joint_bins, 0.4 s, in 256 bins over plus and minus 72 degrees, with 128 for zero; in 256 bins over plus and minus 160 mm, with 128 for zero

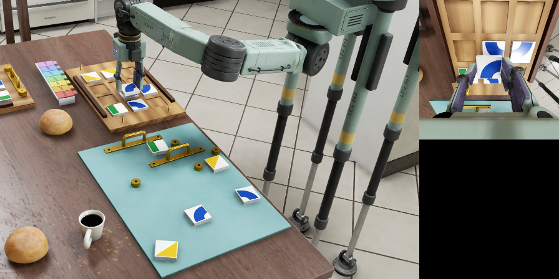R joints -16 104 90 102 76 88 7, 630 -293 73, 0 1 -100, -100 5 0, 49. Torso joints 573. Base. Camera 1369 1023 986, -51 -63 -59, -82 57 11

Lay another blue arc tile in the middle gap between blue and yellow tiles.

147 126 132 114 130 127 123 92 128 128 128 128
